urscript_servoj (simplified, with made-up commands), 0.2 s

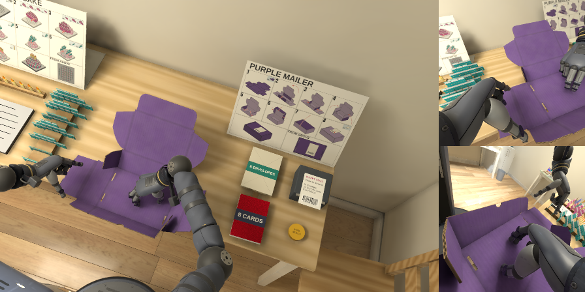R joints 45 16 -59 67 84 -82 -73, 467 -29 18, -14 -4 -99, -37 93 2, 54, tips 15 12 124, 24 81 125, 6 82 125, -10 40 67, -21 39 60. L joints 56 73 -97 118 16 -21 98, 441 222 77, 1 -48 -88, -100 2 -3, 70, tips 15 12 123, 15 -102 125, 6 -43 74, -10 -40 67, -21 -39 60. Torso joints 784. Base. Camera 130 -278 1265, 44 6 -89, 31 -95 9
right: servoj([0.7871, 0.2840, -1.0220, 1.1719, 1.4664, -1.4246, -1.2820])
right: rq_move(110)
right: set_thumb([0.015, 0.012, 0.124])
right: set_index([0.024, 0.081, 0.125])
right: set_middle([0.006, 0.082, 0.125])
right: set_ring([-0.010, 0.040, 0.067])
right: set_little([-0.021, 0.039, 0.060])
left: servoj([0.9790, 1.2732, -1.7016, 2.0526, 0.2771, -0.3735, 1.7022])
left: rq_move(68)
left: set_thumb([0.015, 0.012, 0.123])
left: set_index([0.015, -0.102, 0.125])
left: set_middle([0.006, -0.043, 0.074])
left: set_ring([-0.010, -0.040, 0.067])
left: set_little([-0.021, -0.039, 0.060])
set_torso([0.784])
set_base([0.000, 0.000, 0.0000])

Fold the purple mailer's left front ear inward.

right: servoj([0.7859, 0.2706, -1.0347, 1.1414, 1.4508, -1.4172, -1.2837])
right: rq_move(92)
right: set_thumb([0.015, 0.012, 0.125])
right: set_middle([0.004, 0.094, 0.128])
left: servoj([0.6820, 1.3053, -1.4668, 2.0870, -0.2172, -0.3883, 1.9977])
left: rq_move(65)
left: set_index([0.015, -0.106, 0.123])
left: set_middle([0.006, -0.043, 0.075])
left: set_little([-0.021, -0.039, 0.059])
